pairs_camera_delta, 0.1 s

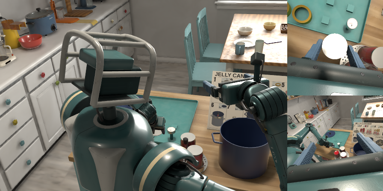R 229 -38 867, -17 -27 95, 98 -17 13, 110. L 54 162 1455, 20 45 87, 97 6 -25, 65. Base. Camera 1876, -8 -86 -51

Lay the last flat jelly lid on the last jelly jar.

R: position x=+0 y=+0 z=+0 | L: position x=+8 y=+16 z=-48 rotation rx=+0.4 ry=+4.3 rz=+2.5 grip=-2 | base forward=+0 left=+0 turn_left=+0.0
